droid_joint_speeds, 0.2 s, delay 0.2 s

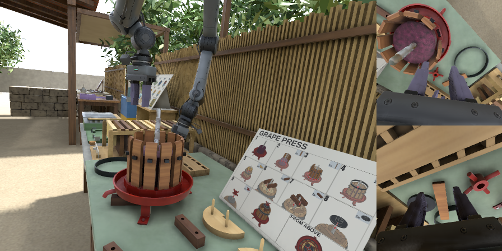R joints -15 41 -61 68 14 -15 56, 134 -338 87, 33 4 -94, -13 99 0, 53. L joints 42 1 -86 80 -82 -47 34, 285 -66 328, 0 0 -100, 77 -64 0, 40. Torso joints 787. Base. Camera 228 695 396, -15 -97 -18, -99 14 9

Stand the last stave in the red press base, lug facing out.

[0.00, 0.00, 0.01, 0.00, 0.00, -0.01, 0.01, 0.44, 0.00, 0.00, 0.00, 0.00, 0.00, 0.00, 0.00, 0.58, 0.000, 0.000, 0.000, 0.00]
